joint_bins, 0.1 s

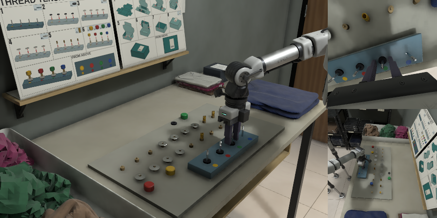R joints 69 100 -103 137 -93 74 -117, 567 -11 59, 1 0 -100, 9 -100 0, 33. Torso joints 648. Base. Camera -42 793 597, 70 -59 -40, -64 -77 0

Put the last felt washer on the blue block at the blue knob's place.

126 128 130 123 130 129 169 88 128 128 128 128
